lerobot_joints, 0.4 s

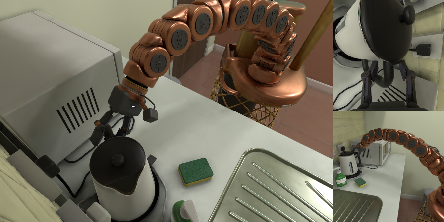R joints 33 18 8 8 7 16 82, 685 -556 187, 62 -36 -70, 46 -56 69, 54. Torso joints 547. Camera 927 -382 600, -66 -8 -75, -16 99 4
{"j1.pos": 33.2, "j2.pos": 18.1, "j3.pos": 7.8, "j4.pos": 8.5, "j5.pos": 6.7, "j6.pos": 15.7, "j7.pos": 82.4, "grip.pos": 57, "t1.pos": 546.6}

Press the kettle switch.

{"j1.pos": 33.4, "j2.pos": 17.9, "j3.pos": 7.8, "j4.pos": 8.3, "j5.pos": 6.3, "j6.pos": 16.5, "j7.pos": 83.0, "grip.pos": 56, "t1.pos": 546.5}
